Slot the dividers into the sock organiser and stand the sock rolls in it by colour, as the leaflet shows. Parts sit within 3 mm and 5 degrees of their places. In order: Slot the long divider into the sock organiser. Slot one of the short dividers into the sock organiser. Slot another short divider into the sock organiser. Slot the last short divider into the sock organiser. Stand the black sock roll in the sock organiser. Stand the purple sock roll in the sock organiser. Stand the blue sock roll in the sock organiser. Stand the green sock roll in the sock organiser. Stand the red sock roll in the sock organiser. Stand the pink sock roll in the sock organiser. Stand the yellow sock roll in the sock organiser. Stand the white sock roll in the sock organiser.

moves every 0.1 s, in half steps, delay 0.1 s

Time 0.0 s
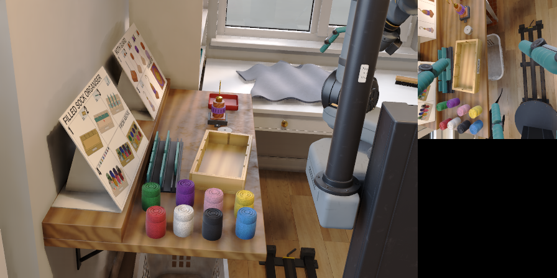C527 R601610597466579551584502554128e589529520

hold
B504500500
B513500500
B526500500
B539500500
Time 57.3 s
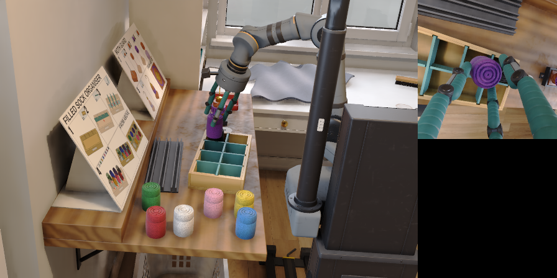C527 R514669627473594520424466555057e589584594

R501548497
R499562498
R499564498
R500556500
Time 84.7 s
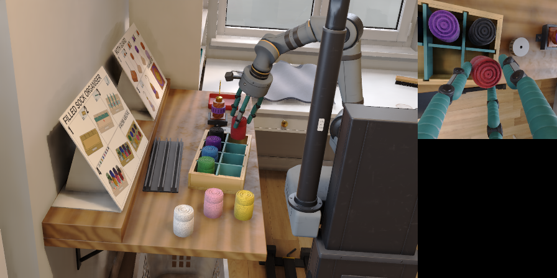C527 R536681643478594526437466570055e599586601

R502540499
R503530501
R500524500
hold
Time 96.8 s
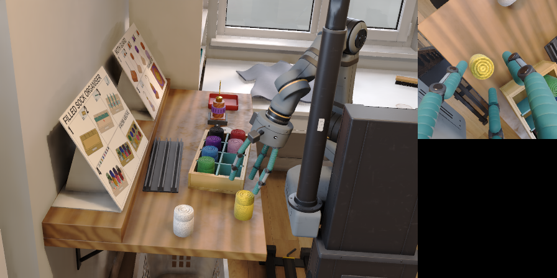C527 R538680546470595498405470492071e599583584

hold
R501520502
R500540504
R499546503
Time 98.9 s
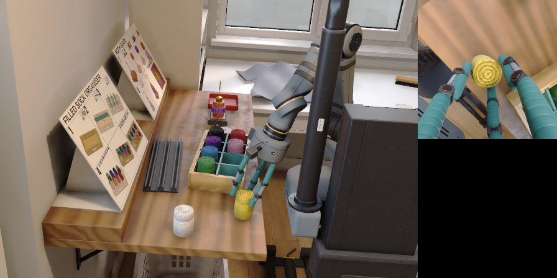C527 R537688546470595497405470492055e597584583

R497406514501504502500
R494416535503512501500
R493434559502520499500
R491460582500526500500
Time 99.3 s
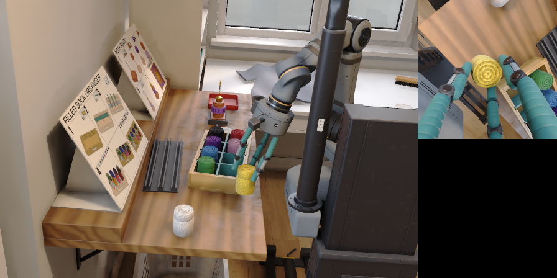C527 R537669552470595499405470497055e605583589

R489482597500532500500
R487494606503536501500
R487498609503536501500
R488500607503534501500
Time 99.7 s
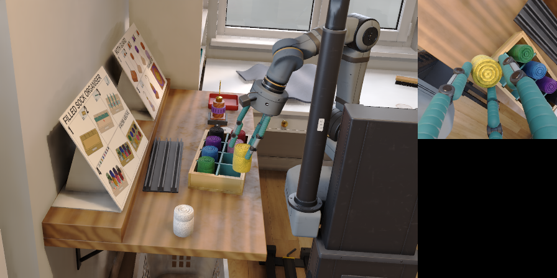C527 R535665570470595504406470516055e609583591

R488500607503534501500
R488500607503534501500
R488502603503532501500
R491514582503524501500
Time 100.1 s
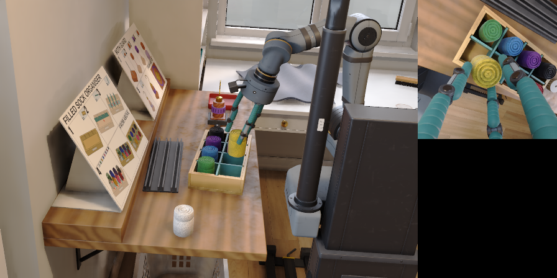C527 R531665595473595512414470542055e609583591

R495524555503514501500
R497518528
R498506508501502502500
hold
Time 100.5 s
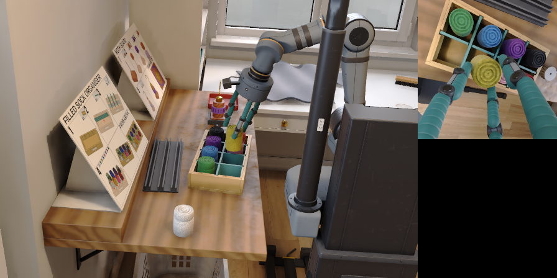C527 R530669606474595516418470549055e607583592

hold
hold
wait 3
R503526501
R504554500499500498500
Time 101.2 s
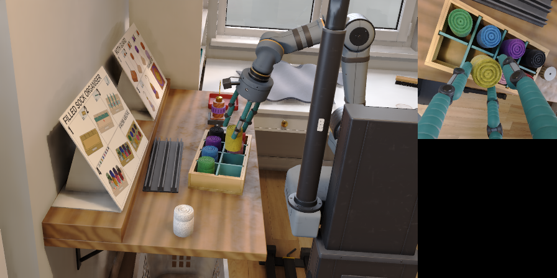C527 R530669606473595516419469549055e606583592

R503568501
R502568499
R502558499
R502542499
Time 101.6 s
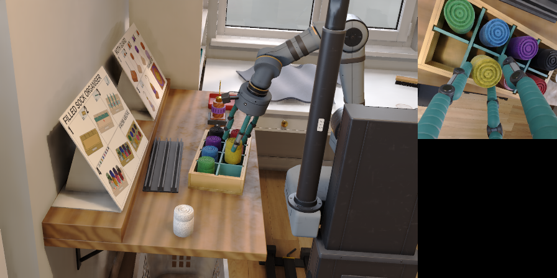C527 R531684606475596516419470550055e601585592

R502530499
R500524500
R500514500
R500504500500500500510
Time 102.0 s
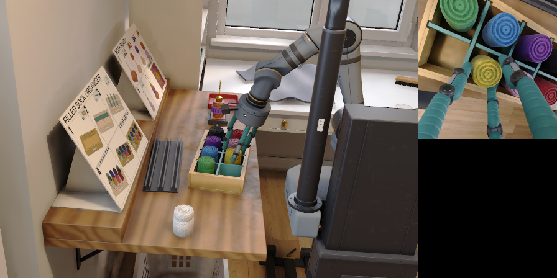C527 R531690606475595516419470550055e598585593

R500502500500500500509
hold
R498498501
hold
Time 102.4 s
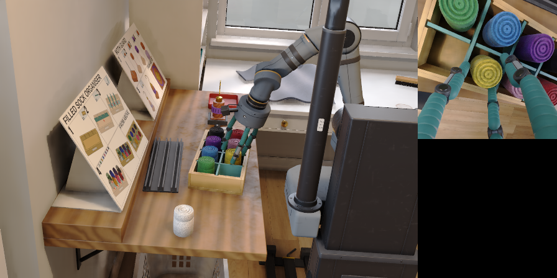C527 R531691606475595516419470550064e598585593

hold
hold
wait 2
R501464497
R497432492500498500500
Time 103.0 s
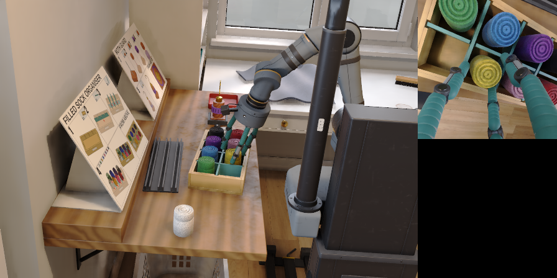C527 R531690606475595516419470550064e600585592

R486426466500490500500
R472440437500482500508
R458466413502476499500
R452490400502472499500
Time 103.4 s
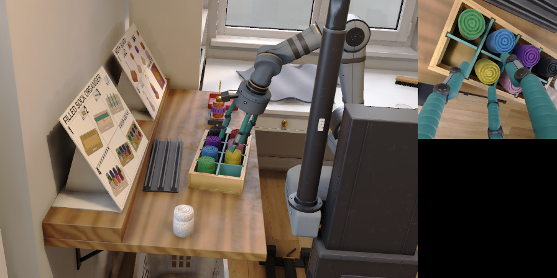C527 R527675596472595513415469542068e601584590

R452500395500470500500
R453500394498470501500
R453500394498470501500
R453500394498470501500
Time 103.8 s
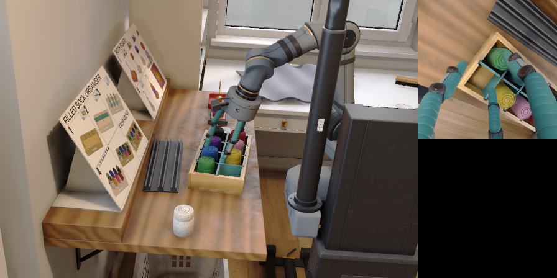C527 R517675574470595507407470522072e590585585

R453500397499470503500
R453500397499470503500
R455500396498470501500
R453500397498472501500
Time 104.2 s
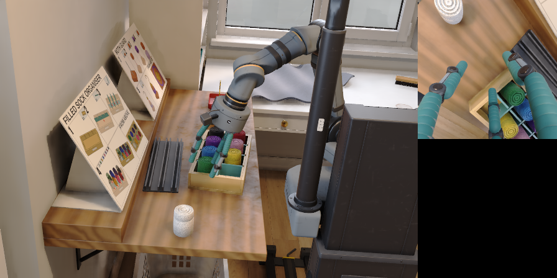C527 R506675551469595501405469500072e578587576

R453502397499472503500
R456508402498472504500
R466522425498480504500
R478534450498490501500
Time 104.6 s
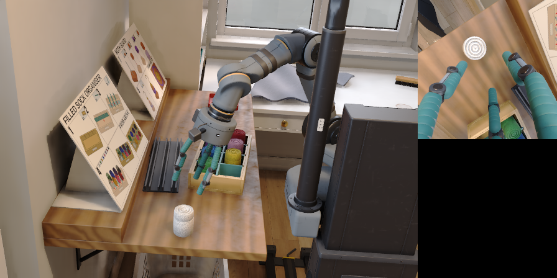C527 R497676529469595494407468481072e566591565

R489524476
hold
hold
R501500502
